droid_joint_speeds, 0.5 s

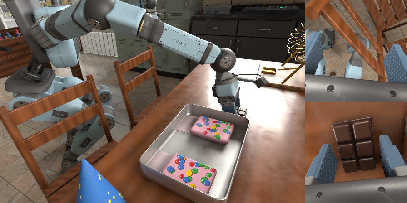R joints -66 127 20 50 128 -49 27, 669 -808 20, 22 -22 -95, -71 -71 0, 65. L joints 89 5 -76 80 86 -103 75, 589 -72 160, 0 0 -100, 0 -100 0, 94. Torso joints 91. Camera 285 -1269 381, 20 84 -50, 96 -26 -6

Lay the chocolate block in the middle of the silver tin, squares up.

[0.00, 0.00, 0.00, 0.00, 0.00, 0.00, 0.00, 0.51, 0.00, 0.00, 0.00, 0.00, 0.00, 0.00, 0.00, 0.00, 0.000]
